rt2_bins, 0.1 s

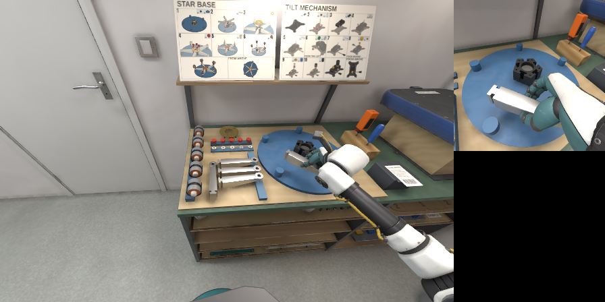R 515 -459 131, 39 27 -88, 57 -82 0, 25, tips 15 27 124, 23 68 125, 6 67 125, -10 43 56, -22 41 51. Base. Head -13 35. Camera 138 -25 608, 72 -18 -67, -22 -98 2

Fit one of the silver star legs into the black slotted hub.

0 130 110 129 129 128 115 226 128 128 128 128 128 128 128 128 128 128 128 128 128 128 128 128 128 128 128 128
